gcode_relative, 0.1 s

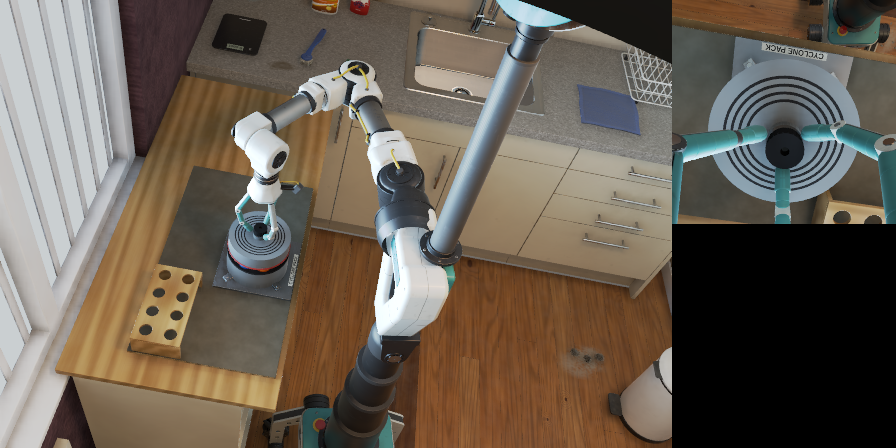R 326 -308 174, 0 0 -100, 51 86 0, 39, tips 0 -26 199, 22 13 199, -23 12 199. Base. Camera 388 828 1610, -14 -62 -77, -99 5 14

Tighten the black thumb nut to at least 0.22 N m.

G91 G1 X0.9 Y0.3 Z1.1 A0.0 B0.0 C3.4 S41.4
M100 (thumb) 0.0 -1.2 1.0
M100 (middle) -0.5 1.1 0.0
